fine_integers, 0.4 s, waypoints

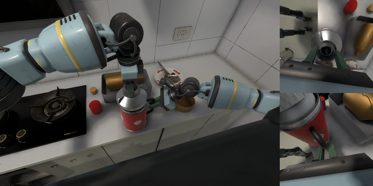R 455 -174 102, 26 66 -70, 93 -36 0, 14. L 442 -72 271, -1 0 -100, 99 -15 -1, 54. Base. Head -16 49. Camera 126 -21 609, 63 -18 -76, -27 -96 0
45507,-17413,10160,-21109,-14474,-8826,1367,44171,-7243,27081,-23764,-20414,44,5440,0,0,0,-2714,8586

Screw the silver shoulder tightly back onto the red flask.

45504,-17394,10174,-21109,-14523,-8892,42,44185,-7431,26365,-23767,-20411,50,4486,2,35,-1,-2711,8585
